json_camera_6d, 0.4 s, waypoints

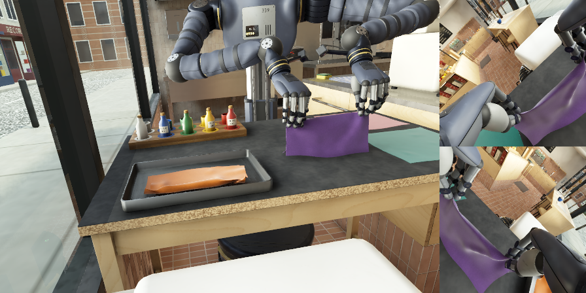R 212 -67 733, 9 95 30, 37 25 -90, 0, tips 15 38 126, 22 52 126, 4 51 126, -13 47 122, -28 49 110. L 396 -99 748, 8 96 28, 1 -28 96, 0, tips 15 -37 125, 22 -51 126, 4 -49 126, -12 -47 122, -27 -49 109. Base. Camera 311, -7 -94 -34
{"right": {"position": [0.212, -0.067, 0.733], "rotation": [0.926, -0.188, 0.329, 0.368, 0.246, -0.897], "gripper": 0.000, "thumb": [0.015, 0.038, 0.126], "index": [0.022, 0.052, 0.126], "middle": [0.004, 0.051, 0.126], "ring": [-0.013, 0.047, 0.122], "little": [-0.028, 0.049, 0.110]}, "left": {"position": [0.396, -0.099, 0.748], "rotation": [-0.997, 0.077, 0.029, 0.006, -0.282, 0.959], "gripper": 0.000, "thumb": [0.015, -0.037, 0.125], "index": [0.022, -0.051, 0.126], "middle": [0.004, -0.049, 0.126], "ring": [-0.012, -0.047, 0.122], "little": [-0.027, -0.049, 0.109]}, "base": [0.000, 0.000, 0.000]}

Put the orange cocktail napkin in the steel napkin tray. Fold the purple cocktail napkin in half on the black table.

{"right": {"position": [0.199, -0.089, 0.742], "rotation": [0.923, -0.186, 0.337, 0.377, 0.252, -0.891], "gripper": 0.000, "thumb": [0.016, 0.054, 0.121], "index": [0.021, 0.042, 0.123], "middle": [0.004, 0.046, 0.124], "ring": [-0.013, 0.047, 0.122], "little": [-0.028, 0.049, 0.110]}, "left": {"position": [0.383, -0.121, 0.758], "rotation": [-0.997, 0.077, 0.029, 0.006, -0.284, 0.959], "gripper": 0.000, "thumb": [0.016, -0.051, 0.121], "index": [0.020, -0.042, 0.123], "middle": [0.004, -0.046, 0.124], "ring": [-0.012, -0.047, 0.122], "little": [-0.027, -0.048, 0.109]}, "base": [0.000, 0.000, 0.000]}
